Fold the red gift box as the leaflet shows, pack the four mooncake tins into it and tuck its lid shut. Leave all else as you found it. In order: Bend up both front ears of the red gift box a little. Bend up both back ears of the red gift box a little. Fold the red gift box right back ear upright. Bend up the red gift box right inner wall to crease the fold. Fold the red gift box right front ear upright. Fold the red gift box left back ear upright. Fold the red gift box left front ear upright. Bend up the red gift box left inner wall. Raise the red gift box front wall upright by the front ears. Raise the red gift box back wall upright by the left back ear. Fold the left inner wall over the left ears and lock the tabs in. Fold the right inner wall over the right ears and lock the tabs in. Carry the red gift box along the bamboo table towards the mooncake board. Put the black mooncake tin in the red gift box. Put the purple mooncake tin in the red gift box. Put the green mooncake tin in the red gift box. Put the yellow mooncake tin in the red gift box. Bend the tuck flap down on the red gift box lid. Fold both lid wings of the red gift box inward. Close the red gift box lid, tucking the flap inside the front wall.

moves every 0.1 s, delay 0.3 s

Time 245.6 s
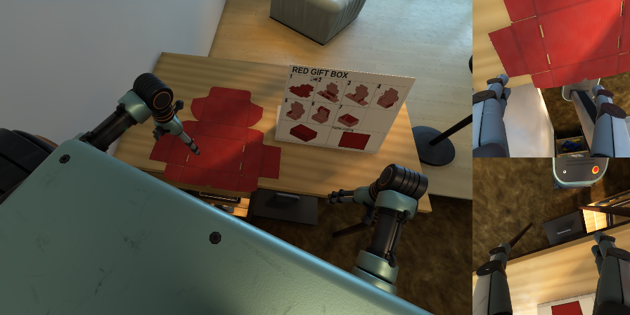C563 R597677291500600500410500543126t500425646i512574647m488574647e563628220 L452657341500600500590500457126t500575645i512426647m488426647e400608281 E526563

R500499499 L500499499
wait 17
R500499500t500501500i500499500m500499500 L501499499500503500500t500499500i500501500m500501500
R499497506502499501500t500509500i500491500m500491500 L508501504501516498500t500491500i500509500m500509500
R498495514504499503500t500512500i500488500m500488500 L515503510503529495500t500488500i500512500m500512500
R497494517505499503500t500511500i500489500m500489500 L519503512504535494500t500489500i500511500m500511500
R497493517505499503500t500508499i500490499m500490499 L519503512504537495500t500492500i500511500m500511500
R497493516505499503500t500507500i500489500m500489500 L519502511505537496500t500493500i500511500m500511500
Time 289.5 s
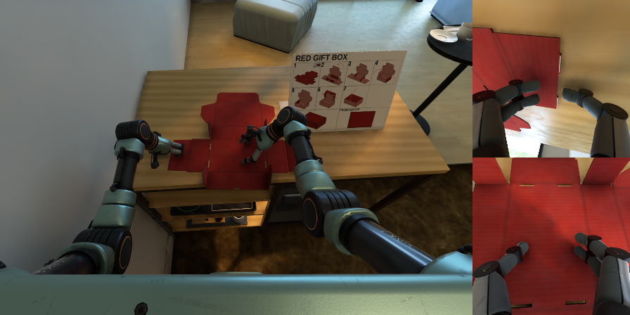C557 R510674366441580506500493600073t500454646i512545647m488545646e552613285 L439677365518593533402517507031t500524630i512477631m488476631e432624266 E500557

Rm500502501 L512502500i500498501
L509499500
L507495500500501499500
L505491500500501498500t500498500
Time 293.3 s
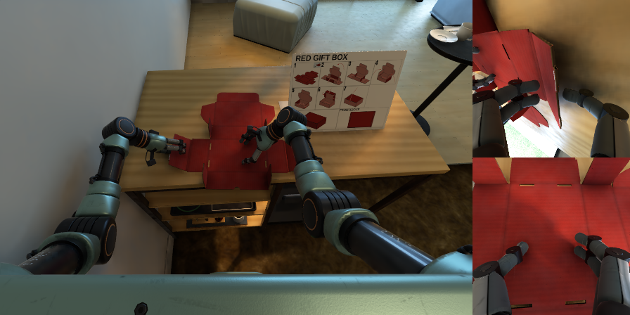C557 R510674366441580506500493600073t500454645i512545647m488545646e552614285 L446673365553581526415550517032t500525630i512476631m488476631e424620272 E500557

hold
Lt500496500i500504500m500505500
Rm500502501 Lt500495500i500505500
Li500505500m500505500
Lt500497500i500505500m500505500
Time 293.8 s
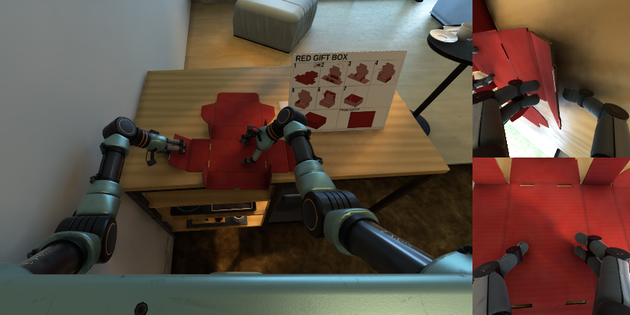C557 R510674366441580506500493600073t500454645i512545647m488545646e552614285 L446674365553581526415550517031t500525630i512476631m488476631e424620272 E500557

Lt500498500i500505500m500505500
Lt500498500i500505500m500505500
Lt500497500i500505500m500505500
Lt500496500i500505500m500505500
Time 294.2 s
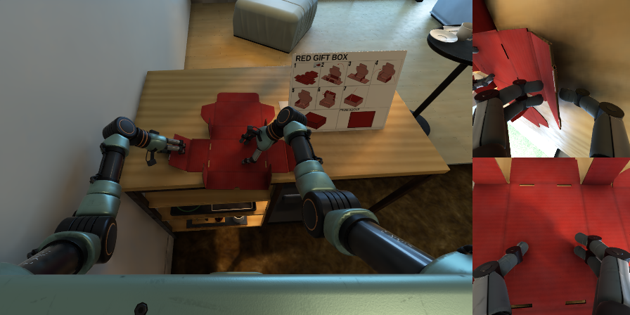C557 R510674366441580506500493600073t500454645i512545647m488545646e552614285 L446674365553581526415550517020t500520630i512482631m488482631e424620272 E500557

Lt500496500i500505500m500505500
Lt500496500i500505500m500505500
Lt500496500i500502500m500505500
Lt500501499i500500499m500506499
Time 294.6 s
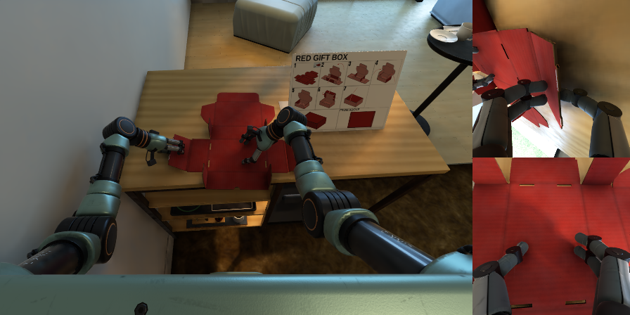C557 R510674366441580506500493600073t500454645i512545647m488545646e552614285 L446674365553581526415550517011t500516630i512488631m488488631e424620272 E500557

Lt500499498i500502498m500501499
Lt500497497i500504497m500501498
Lt500494497i500506498m500501498
hold
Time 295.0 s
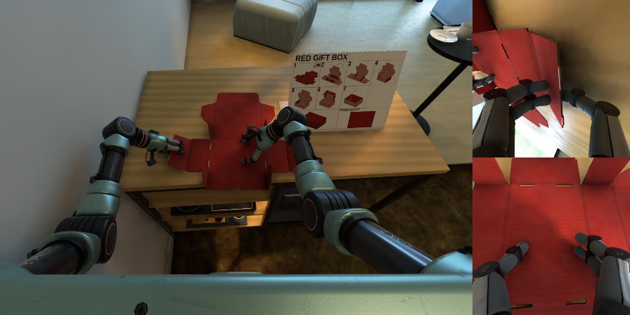C557 R510674366441580506500493600073t500454645i512545647m488545646e552614285 L446673365553581526415550517007t500515630i512488631m488494631e424620272 E500557

Rm500502502 L501499500500500501500m500502499
L508494500500499504500i500507497
L517489500500498508500
Rm500502501 L523489500500497510500t500496498i500506497m500502500
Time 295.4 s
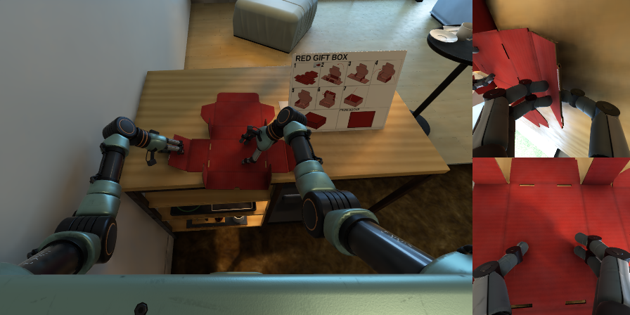C557 R510674366441580506500492600073t500454645i512545647m488545647e552614285 L446673365553581526415550517005t500513629i512488631m488495629e424620272 E500557

L524492500500496510500
L524497500500497509500i500503500
Rm500503500 L522500500500498508500t500496499i500502500m500503498
Rt500506500 L516494500
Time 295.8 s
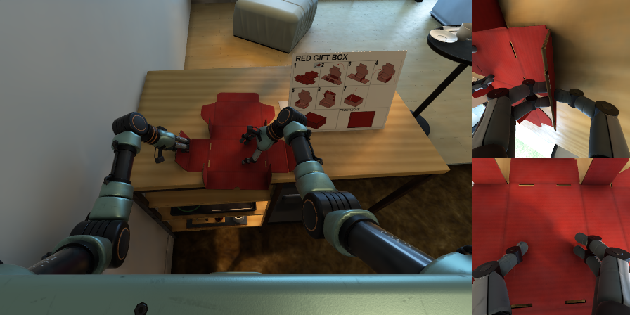C557 R510674366441580507501492600073t500454645i512545647m488544647e552614284 L453669365542587528409540514000t500512628i512493629m488495629e431622271 E500557

Rt500506501 L510485501m500507495
L509480501t500495499m500508494
L511479501
L515480501t500496500m500509493
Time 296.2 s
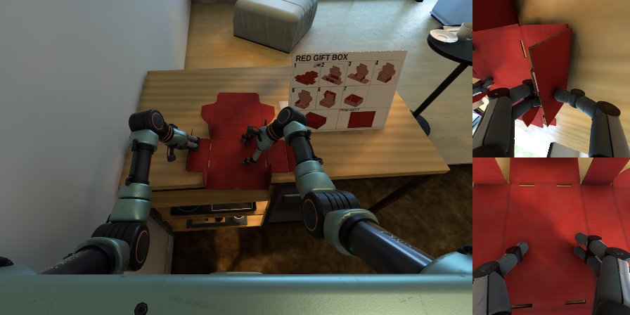C557 R510674366441580507501492600073t500454645i512545647m488544647e552614284 L459666365532590529405530511004t500513628i512492631m488491632e441623270 E500557

L518481501
L521485501
L523489500
Rt500505500 L524493500
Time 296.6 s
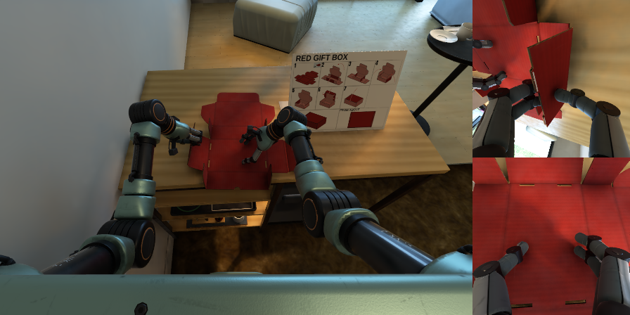C557 R510674366441580506500493600073t500455646i512545647m488545647e552614285 L464657365532590529405530511004t500513628i512492631m488491632e444623271 E500557

L523497500
L516500500
L506503500
L492505501
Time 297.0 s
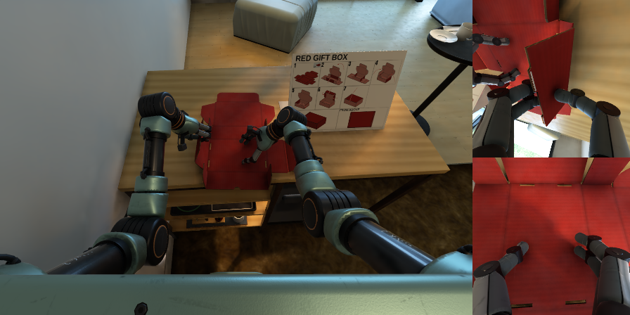C557 R510674366441580506500493600073t500455646i512545647m488545647e552614285 L472652365532590529405530512005t500513628i512492631m488490632e451622272 E500557

L481507501
L475510501500500497500
Rm500501500 L474512501500501496500
L476513501499501495500
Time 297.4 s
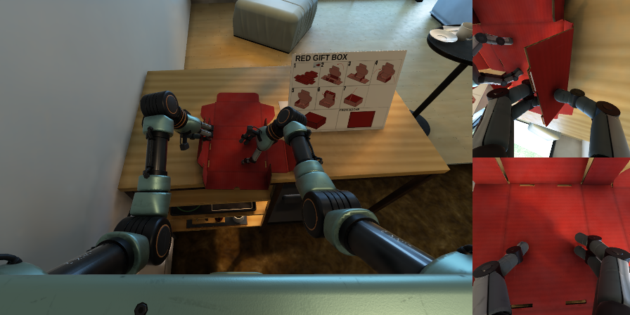C557 R510674366441580506500493600073t500455646i512545647m488545647e551614285 L471652365532590529405530512004t500513628i512492631m488491632e453621273 E500557

Rt500504500 L481513501499501495500
Rm500501501 L489508501
L497503501
hold
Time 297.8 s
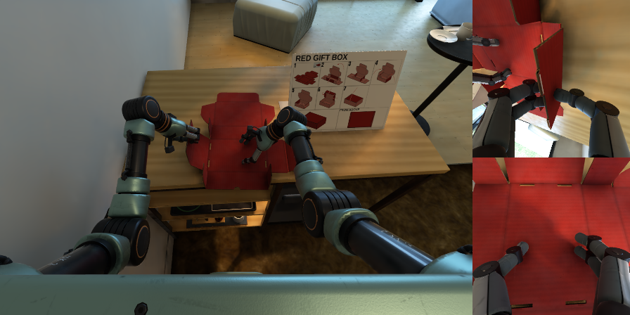C557 R510674366441580506500493600073t500455645i512545647m488545646e552614285 L461656365537588528407535512002t500512629i512493630m488494630e441622272 E500557

hold
Lt500499500i500501500m500503498
Lt500500499i500501500m500501500
Lt500502500i500498500m500498500
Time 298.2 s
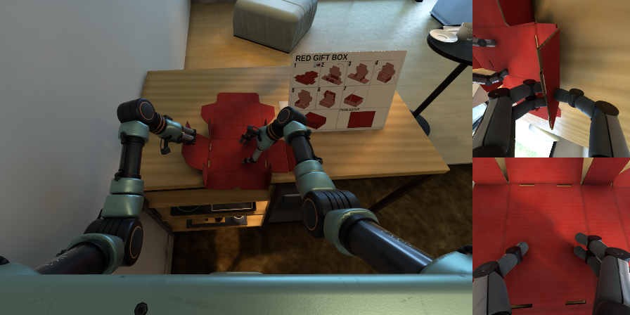C557 R510674366441580506500492600073t500454645i512545647m488544646e552614285 L459657365539588528408536513001t500512629i512493630m488495629e437622272 E500557

Rt500505501 Lt500503500i500497500m500497500
Lt500504500i500495500m500495500
Lt500508500i500490500m500489500
Lt500510501i500487500m500486501
hold
Lt500503501
hold
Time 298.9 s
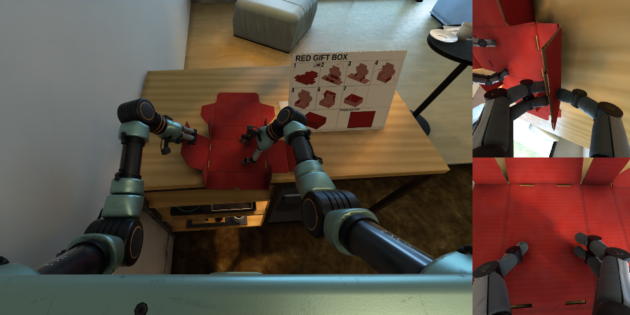C557 R510674366441580506500493600073t500454646i512545647m488544646e552614285 L459657365539588528408537513011t500517629i512488630m488490630e437622271 E500557

Rm500502501 Lt500499500
hold
L498498500500500499500
L495492501500501498500
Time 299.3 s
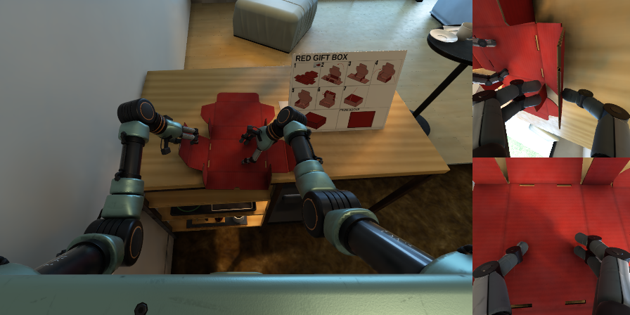C557 R510674366441580506500493600073t500454646i512545647m488544646e552614285 L459657365539588528408537513028t500524630i512478630m488478631e437622271 E500557

L493482499500501498500
L493469495499500498500
L501471484498500498500
L512485472496501497500
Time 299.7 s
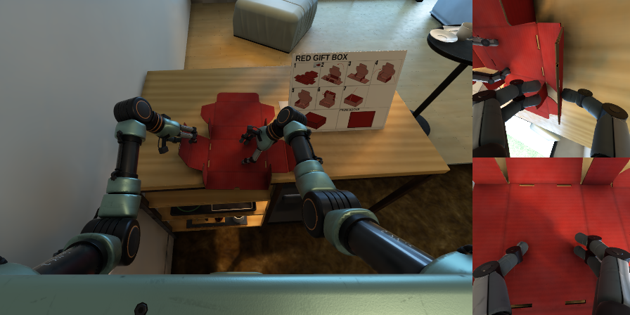C557 R510674366441580506500493600073t500454646i512545647m488544647e552614285 L457654365541587528409538514028t500523630i512478630m488478631e436622272 E500557

L521499463495502496500
L523503462495502496500
L524506461495501496500
Rt500505500 L524508462495501496500
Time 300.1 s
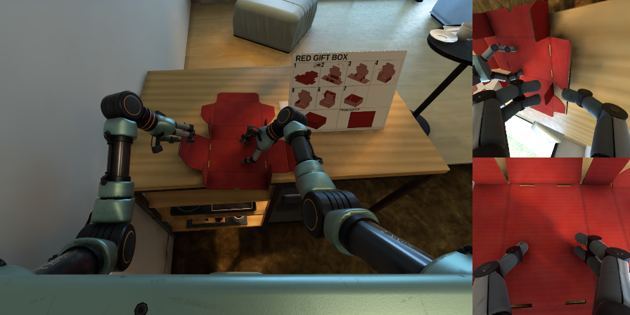C557 R510674366441580506500493600073t500454646i512545647m488544647e552614284 L460645356544586524410542513028t500523630i512478630m488478631e434623269 E500557

L521517471496501497500
L518531483497501498500
Rt500505500m500502501 L513541493
L506545498
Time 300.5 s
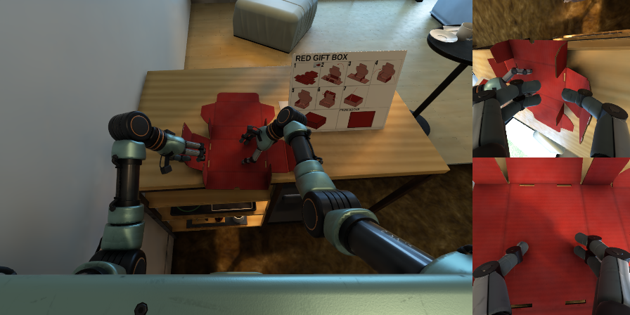C557 R510674366441580506500492600073t500454646i512545647m488544647e552614285 L470648339549585518413548511028t500523630i512478630m488478631e440628257 E500557

L502535500
L500517501
hold
hold
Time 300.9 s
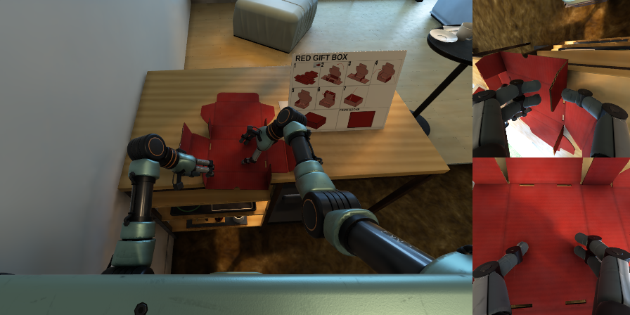C557 R510674366441580507501492600073t500454645i512545647m488545647e551614285 L475666335551585516414549511028t500523630i512478630m488478631e446630249 E500557

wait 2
Lt500495500i500504500m500504500
Li500505500m500505500
Rm500502500 Lt500495500m500505500
Rt500505501 Lt500497500i500505500m500505500
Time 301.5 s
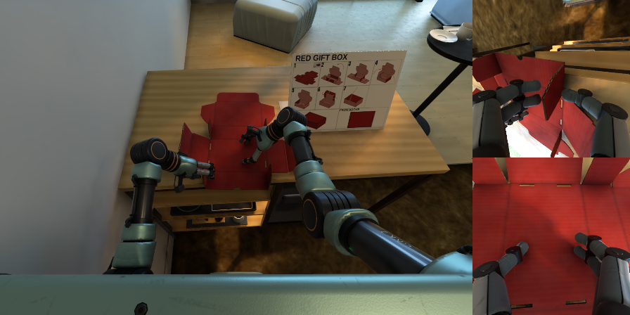C557 R510674366441580507501492600073t500454645i512545647m488545647e551614284 L475668335550585516414549511028t500523630i512478630m488478631e446630248 E500557

Lt500498500i500505500m500505500
Lt500497500i500505500m500505500
Lt500497500i500505500m500505500
Lt500496500i500505500m500505500
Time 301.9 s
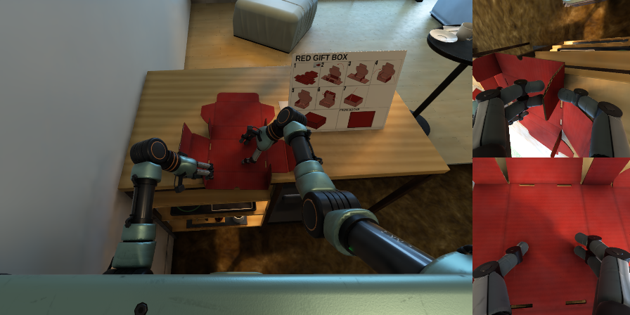C557 R510674366441580506500493600073t500455645i512545647m488545646e551614285 L475668335550585516414549511017t500518630i512484630m488484631e446630248 E500557

Lt500496500i500505500m500505500
Rt500504500 Lt500496500i500505500m500505500
Rm500501501 Lt500496499i500505500m500505500
Lt500500499i500501500m500501500
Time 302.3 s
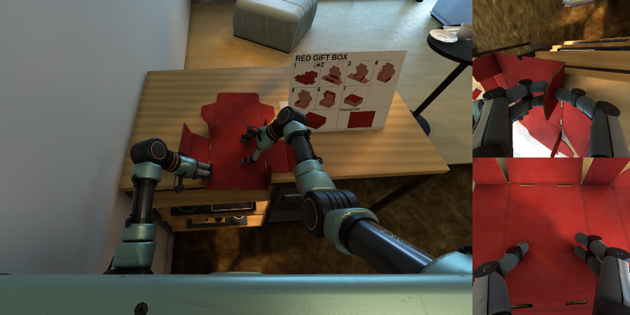C557 R510674366441580506500493600073t500455646i512545647m488545646e552613285 L475668335550585516414549511008t500514630i512489631m488490631e446630248 E500557

L500501501t500492494i500506496m500506496
Lt500485489i500511492m500511492
Rt500504501 L500500501499500500500t500480485i500515489m500515489
L501499502497500500500
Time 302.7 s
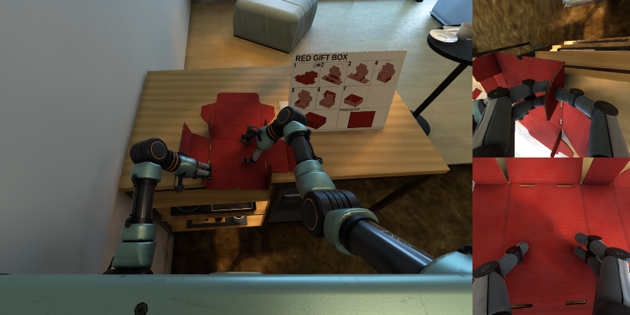C557 R510674366441580506500493600073t500454645i512545647m488545646e552614285 L475667335550585516414549511003t500513630i512492631m488493631e446630248 E500557

L502498504494500499500t500480485i500516490m500516490
L503496506491500498500t500480486
L504496507489501498500
L504497509487501498500m500515490
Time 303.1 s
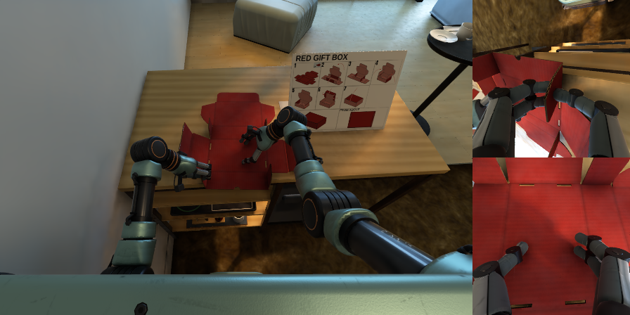C557 R510674366441580506500493600073t500454646i512545647m488544647e552614285 L474668335550586514413549509001t500511629i512493630m488494630e446630249 E500557

L504498511485500498500
L505497512483500498500
L505498513483501498500
L505499514485501497500
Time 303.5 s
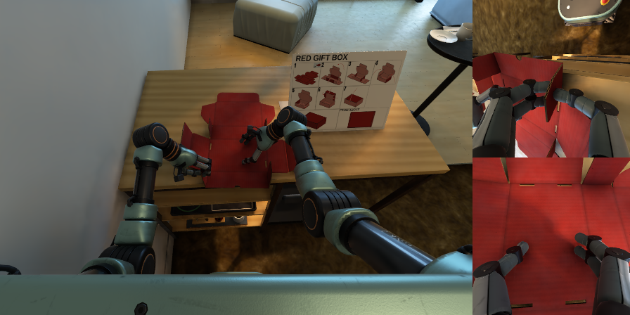C557 R510674366441580506500493600073t500455646i512545647m488545647e552614285 L474666338551586498414551500000t500511629i512494630m488494630e445628259 E500557

L505500514489500497500
Rt500502500m500500501 L505500514
L505501515500500498500
Rm500498500 L505502515502500500500
